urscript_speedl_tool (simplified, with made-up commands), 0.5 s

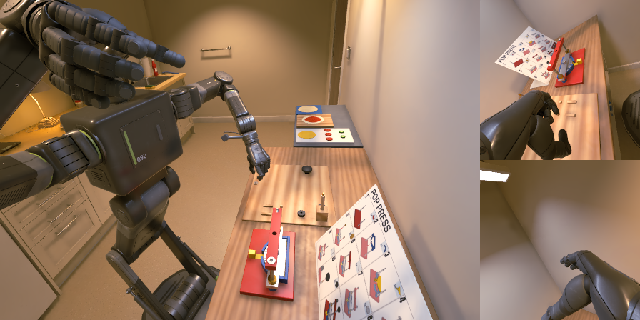R -85 30 264, 91 39 -11, -4 -19 -98, 96, tips 15 -12 123, 21 106 124, 4 106 125, -13 107 122, -28 104 102. L 11 588 860, 0 100 -1, -39 0 92, 19, tips 17 -23 106, 17 -70 108, 6 -44 74, -10 -40 66, -22 -39 59. Base. Camera 716, -5 50 86, 100 10 0

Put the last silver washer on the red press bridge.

right: speedl(in_tool([0.000, 0.000, -0.001, 0.00, 0.00, 0.00]), a=5)
right: rq_move(0)
right: set_thumb([0.000, 0.000, 0.000])
right: set_index([0.000, 0.000, 0.000])
right: set_middle([0.000, 0.000, 0.000])
right: set_ring([0.000, 0.000, 0.000])
right: set_little([0.000, 0.000, 0.000])
left: speedl(in_tool([-0.064, 0.181, 0.093, 0.00, 0.00, 0.50]), a=5)
left: rq_move(205)
left: set_thumb([0.000, 0.000, 0.000])
left: set_index([0.000, 0.000, 0.000])
left: set_middle([0.000, 0.000, 0.000])
left: set_ring([0.000, 0.000, 0.000])
left: set_little([0.000, 0.000, 0.000])
set_base([0.000, 0.000, 0.000])
